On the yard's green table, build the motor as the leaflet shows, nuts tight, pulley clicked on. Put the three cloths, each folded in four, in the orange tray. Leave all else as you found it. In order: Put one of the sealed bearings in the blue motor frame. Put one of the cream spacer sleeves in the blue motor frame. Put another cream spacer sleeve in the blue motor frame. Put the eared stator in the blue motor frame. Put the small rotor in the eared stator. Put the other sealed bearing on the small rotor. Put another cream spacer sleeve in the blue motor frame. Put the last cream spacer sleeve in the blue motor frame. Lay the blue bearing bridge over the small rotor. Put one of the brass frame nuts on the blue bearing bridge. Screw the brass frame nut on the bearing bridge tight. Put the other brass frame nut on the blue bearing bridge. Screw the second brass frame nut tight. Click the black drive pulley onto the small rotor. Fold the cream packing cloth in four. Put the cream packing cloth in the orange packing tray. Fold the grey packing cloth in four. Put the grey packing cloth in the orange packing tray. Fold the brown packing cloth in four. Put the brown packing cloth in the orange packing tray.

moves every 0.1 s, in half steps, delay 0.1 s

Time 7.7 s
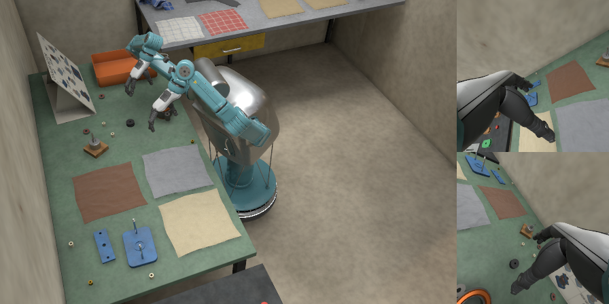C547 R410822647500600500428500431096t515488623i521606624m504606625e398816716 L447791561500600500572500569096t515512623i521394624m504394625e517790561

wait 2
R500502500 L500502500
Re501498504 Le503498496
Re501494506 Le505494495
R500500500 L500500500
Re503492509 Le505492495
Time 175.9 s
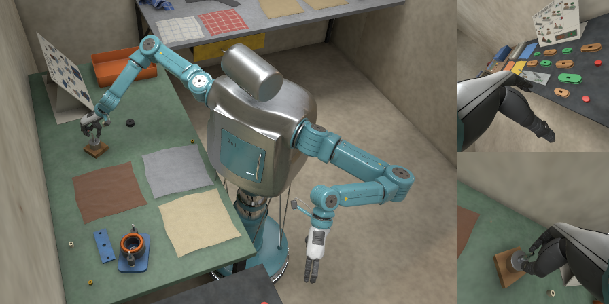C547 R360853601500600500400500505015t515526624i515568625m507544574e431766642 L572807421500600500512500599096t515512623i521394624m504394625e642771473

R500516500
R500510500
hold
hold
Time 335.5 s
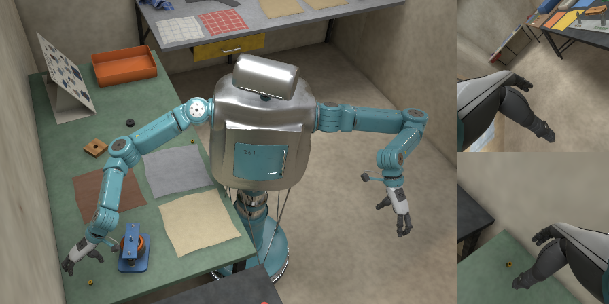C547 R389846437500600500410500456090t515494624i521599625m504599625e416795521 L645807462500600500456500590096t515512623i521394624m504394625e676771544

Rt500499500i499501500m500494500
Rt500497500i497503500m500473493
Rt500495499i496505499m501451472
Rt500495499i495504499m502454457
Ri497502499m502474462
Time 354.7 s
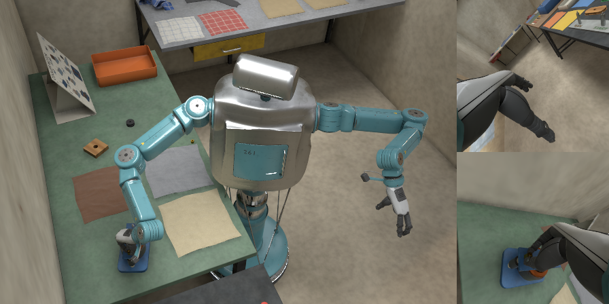C547 R423847452500600500415500553001t514536625i517560626m506545569e423790507 L645807462500600500456500590096t515512623i521394624m504394625e676771544

Rt503496499i499505499
Rt499497499i500503499
Rt493499500i506501500
Rt488503500i510497500
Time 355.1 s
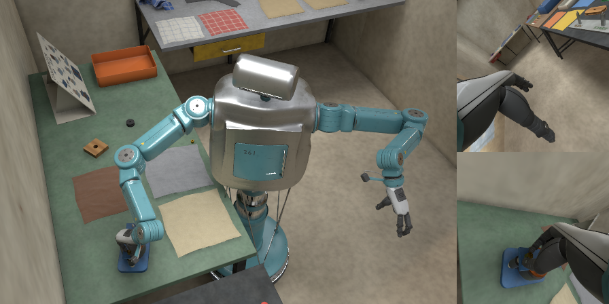C547 R423848452500600500415500553007t516533624i516564625m506545569e423790507 L645807462500600500456500590096t515512623i521394624m504394625e676771544

Rt488506500i511495500
Rt493507500i506494500
Rt501508499i500492499
Rt507510499i496490498
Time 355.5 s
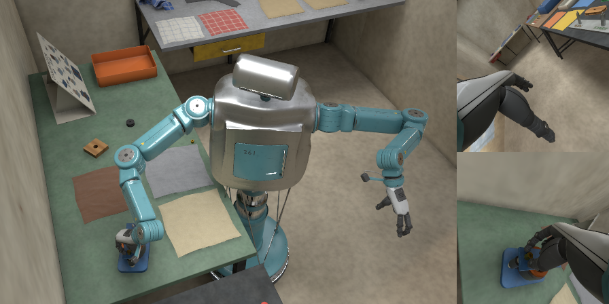C547 R423848452500600500415500553000t504539624i527557625m506545569e423790507 L645807462500600500456500590096t515512623i521394624m504394625e676771544

Rt509510498i495490497
Rt509506499i496494498
hold
Rt509506499i496494498
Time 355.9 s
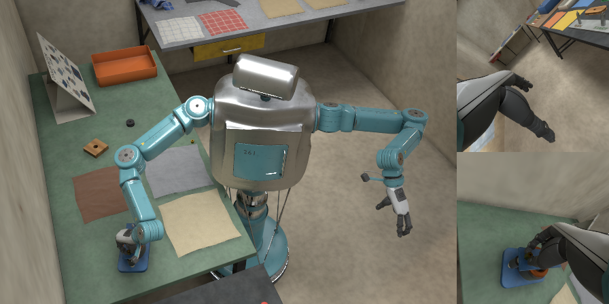C547 R423848452500600500415500553000t507540624i524556625m506545569e423790507 L645807462500600500456500590096t515512623i521394624m504394625e676771544

Rt509507497i496493497
Rt510508497i496493497
Ri497492496
Rt509510496i497491496
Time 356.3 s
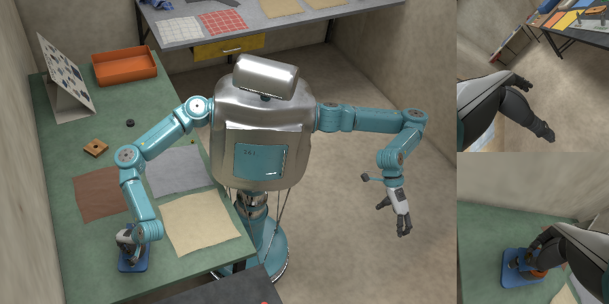C547 R423848452500600500415500553000t511537624i519559625m506545569e423790507 L645807462500600500456500590096t515512623i521394624m504394625e676771544

Rt508511496i498490497
hold
Rt504499499i499502500
Rt503496500i499504500
